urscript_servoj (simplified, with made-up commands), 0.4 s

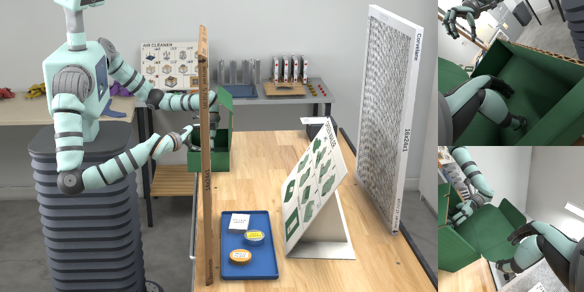R joints -3 31 -6 121 86 -35 -52, 432 -175 1101, 72 37 -59, 29 61 73, 43, tips 12 12 104, 18 67 105, 3 68 105. L joints 37 18 -30 79 91 -92 -31, 463 48 965, 7 -1 -100, 4 100 -1, 51, tips 11 -8 104, 18 -71 105, 3 -70 105. Torso joints 402. Base. Camera 481 -1935 1821, 1 92 -39, 100 -1 -2
right: servoj([-0.0505, 0.5368, -0.1103, 2.1173, 1.5011, -0.6101, -0.9031])
right: rq_move(118)
right: set_thumb([0.012, 0.012, 0.104])
right: set_index([0.018, 0.067, 0.105])
right: set_middle([0.003, 0.068, 0.105])
left: servoj([0.6489, 0.3207, -0.5170, 1.3843, 1.5901, -1.6103, -0.5446])
left: rq_move(95)
left: set_thumb([0.011, -0.008, 0.104])
left: set_index([0.018, -0.071, 0.105])
left: set_middle([0.003, -0.070, 0.105])
set_torso([0.402])
set_base([0.000, 0.000, 0.0000])

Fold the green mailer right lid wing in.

right: servoj([-0.0349, 0.4851, -0.0900, 2.0751, 1.4455, -0.6343, -0.5857])
right: rq_move(117)
right: set_thumb([0.012, 0.011, 0.104])
right: set_index([0.018, 0.068, 0.105])
right: set_middle([0.003, 0.068, 0.106])
left: servoj([0.6427, 0.3129, -0.5212, 1.3644, 1.5690, -1.5971, -0.5601])
left: rq_move(100)
left: set_thumb([0.017, -0.009, 0.104])
left: set_index([0.017, -0.073, 0.105])
left: set_middle([0.003, -0.071, 0.106])
set_base([0.000, 0.000, -0.0001])
